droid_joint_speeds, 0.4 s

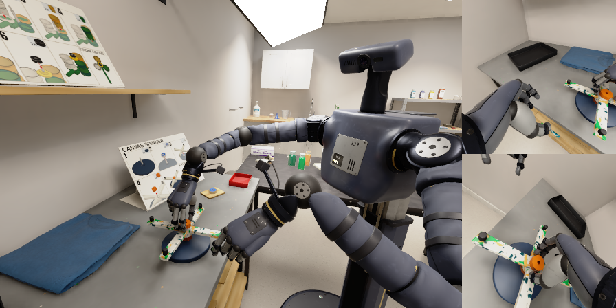R joints 79 29 -86 73 89 -50 -13, 651 -80 91, 0 -1 -100, 59 80 -1, 38, tips 15 20 124, 24 73 126, 6 73 125, -10 40 59, -22 40 53. L joints 41 39 -38 118 34 -82 79, 569 140 156, 17 -47 -86, -94 -35 0, 39, tips 15 -10 124, 15 -83 126, 6 -44 74, -10 -40 66, -22 -39 60. Torso joints 714. Camera 694 555 512, -28 -92 -28, -96 28 2

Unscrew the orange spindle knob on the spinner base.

[0.09, -0.04, -0.21, 0.42, -1.27, -0.29, 2.39, 0.60, 0.000, 0.000, 0.000, 0.000, 0.000, 0.000, 0.000, 0.000, 0.000, 0.000, -0.002, 0.005, -0.001, 0.003, 0.008, 0.00, 0.00, 0.00, 0.00, 0.00, 0.00, 0.00, 0.60, 0.000, 0.000, 0.000, 0.000, 0.000, 0.000, 0.000, 0.000, 0.000, 0.000, 0.000, 0.000, 0.000, 0.000, 0.000, 0.000]
